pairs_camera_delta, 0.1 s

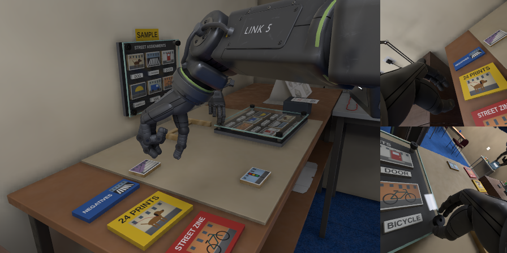R 117 -24 1089, 2 95 32, 6 32 -95, 26, tips 13 20 105, 20 59 105, 5 59 105, -9 34 56, -18 33 50. L -41 43 474, 2 95 32, 95 8 -29, 25, tips 12 -20 104, 20 -58 106, 5 -59 105, -8 -34 55, -18 -33 50. Base. Camera 394, -2 -95 -32

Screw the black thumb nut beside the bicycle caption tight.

R: position x=-1 y=-1 z=+0 rotation rx=+0.3 ry=-10.7 rz=-3.9 grip=-1 thumb thumb_x=+0 thumb_y=+0 thumb_z=+0 index index_x=+0 index_y=+0 index_z=+0 middle middle_x=+0 middle_y=+0 middle_z=+0 ring ring_x=+0 ring_y=+0 ring_z=+0 little little_x=+0 little_y=+0 little_z=-1 | L: position x=+0 y=+0 z=+0 grip=-1 thumb thumb_x=+0 thumb_y=+0 thumb_z=+0 middle middle_x=+0 middle_y=+0 middle_z=+1 little little_x=+0 little_y=+0 little_z=+0 | base forward=+0 left=+0 turn_left=+0.0
